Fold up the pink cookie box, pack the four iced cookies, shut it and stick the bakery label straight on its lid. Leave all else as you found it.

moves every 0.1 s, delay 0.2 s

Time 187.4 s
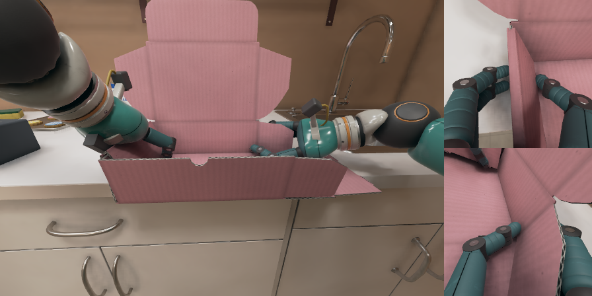C523 R519537332413532537519453586003t500496643i512519649m488512645e601536244 L465535323505571570600499494032t500532645i512483646m488482644e406445271 E497524

Lt500487497i500520493m500503499
hold
R502509498499499500500t500498500i500491497 Lt500487497m500502500
R511499496492496502500t500499500i500497499
R522487493485492504500i500501500m500501500
R532478492482491506500t500498500i500503500m500503500
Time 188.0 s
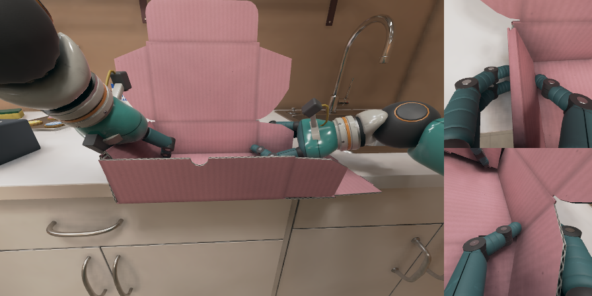C523 R520537332412533535518455588002t500496642i512519649m488511645e603535245 L465535323505571570600499494030t500531645i512485647m488484644e406445271 E497524

R536480488481491505500t500497500i500504500m500504500
R536486482483492504500t500496500i500504499m500505500 Lt500486497i500517494m500502500
R534490477487494503500t500484502i500509498m500513501
R533492474490496503500t500475502i500517497m500521501
R530492474491496502500t500473502i500520497m500522501
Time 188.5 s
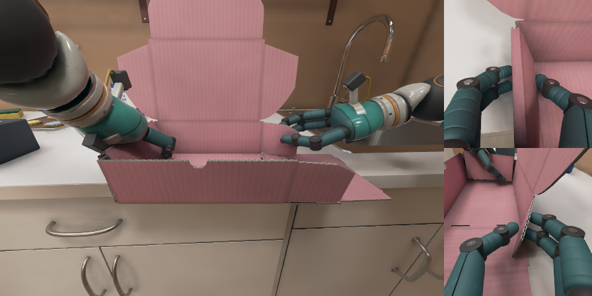C523 R537527324406533511507486599012t500491643i512525648m488516645e612526246 L465535323506571571600499493029t500532645i512486647m488486644e406445270 E497524

R518496483i500510499m500514500
Ri500501500m500506500
R500502501
hold
Rt500499500
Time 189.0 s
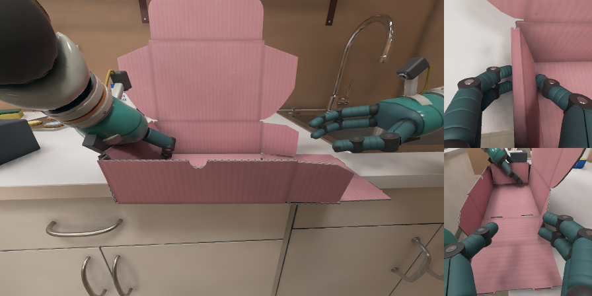C523 R547524315405532504503495600060t500462645i512540646m488538646e618524241 L465535323506571571600499493028t500532645i512487647m488486644e406445271 E497524

hold
R500503501
R500504502
hold
hold
hold
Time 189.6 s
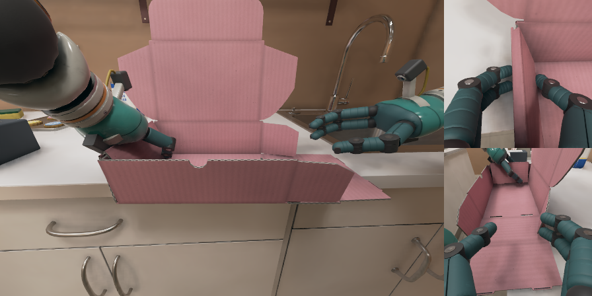C523 R547525315405532504503496600060t500461645i512539646m488538646e617524241 L465535323506571570600499493028t500532645i512486647m488486644e406445271 E497524

Rt500497501i500502501m500503501
Rt500482501i500517501m500518501
Rt500460495i500535497m500536497
Rt500447484i500552486m500552486
Rt500456480i500547481m500547481
Rt500474484i500530484
Rt500491493
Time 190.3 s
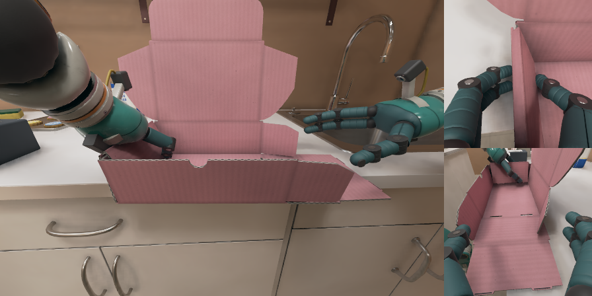C523 R547525315405532504503496600126t500409634i512589637m488589638e617524241 L465535323506571570600499493028t500532645i512486647m488486644e406445271 E497524

hold
Rt500495495 Lt500485497i500518493
R499501500 Lt500486497i500516494
R489503498499500500500 Lt500488498i500514494m500499500
R475505496498501500500 Lt500489498i500513495m500498500
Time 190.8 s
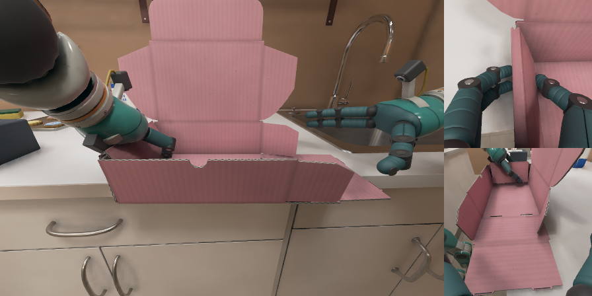C523 R547525315405532504503496600126t500399626i512601630m488602629e617524241 L465535323506571570600499493028t500532645i512486647m488486644e406445271 E497524

R466506496498502500500 Lt500490498
R463506497498502500500 Lt500491498m500498500
R464506498498502500500 Li500512495
R465506499498502500500 Lt500492499i500511496m500499501
R470505500 L500505501t500496499i500505498
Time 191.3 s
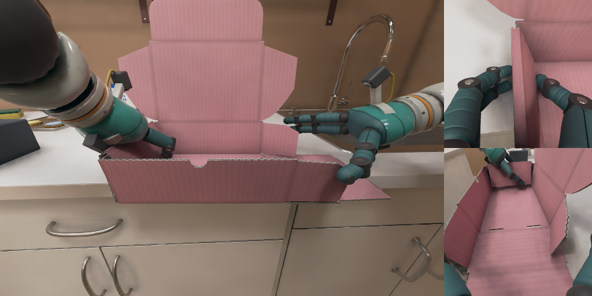C523 R530528313406532505505499600126t500397625i512601630m488602629e612528242 L465535323506571570600499493030t500532645i512486647m488484644e406445271 E497524

R476504501 L500504501t500501500i500499500m500501500
R485503501500501500500 Lt500501500i500498500m500499499e505502503
R493501501t500501501 Lt500502500i500498500m500497500
Lt500503500i500497500m500495500
Rt500501500i500498501 Lt500504500i500491499m500491501
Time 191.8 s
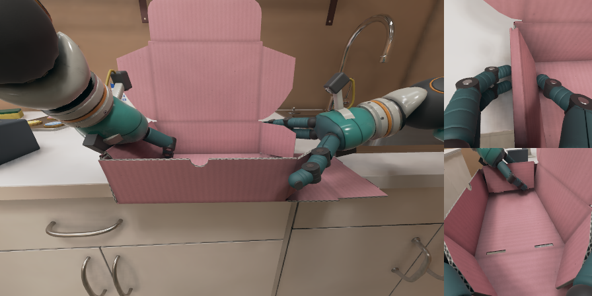C523 R520529313406533506507500600126t500398625i512601630m488602629e608530245 L465535323505571571600499493035t500535645i512483648m488483644e407445270 E497524

Ri500489507 Li500485499m500491502
Ri500487509 Lt500502500i500489499m500492502
R500501500i500488508
Rt500501501i500502498 Li500499500
Rt500503503i500501499m500497502 Lm500498500
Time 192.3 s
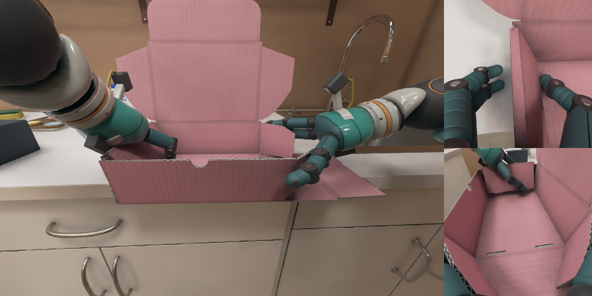C523 R520529313406533506507500600126t500399626i512593635m488602629e608530245 L465535323505571571600500493051t500539645i512470647m488472646e407445271 E497524

Rt500504504m500497503
Ri500497502 Lt500499500
Ri500495503m500498502
hold
Rt500501501i500495503m500498501
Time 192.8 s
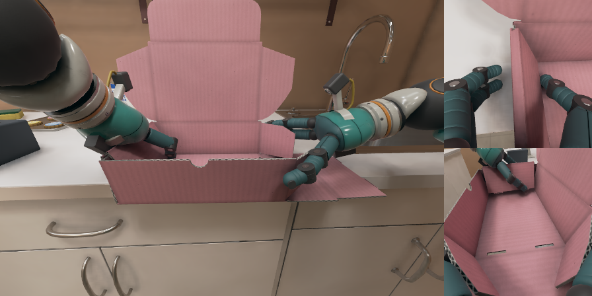C523 R520530313406533506507500600126t500402629i512594634m488600631e608530244 L465535323505571571600500493053t500540645i512470647m488470646e407445271 E497524

Rt500503502i500497502m500497501 Lt500498500
Ri500496502m500497501
Rt500503502
Ri500494503
Rm500499501
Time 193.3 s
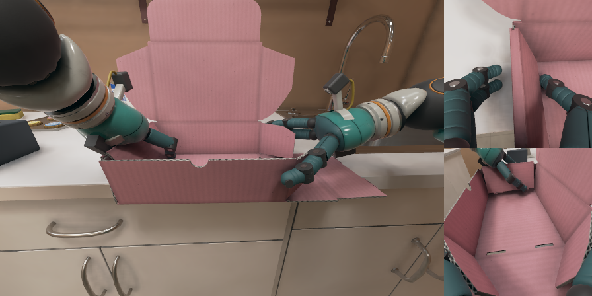C523 R520530313406533506507500600126t500404631i512593634m488596633e608530244 L465535323505571571600500493052t500539645i512470647m488470646e407445271 E497524

Ri500493504 Lt500498500
Rt500501501
hold
hold
hold
hold
Ri500493504
Lt500499500
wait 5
Ri500492505
hold
hold
Rt500499500
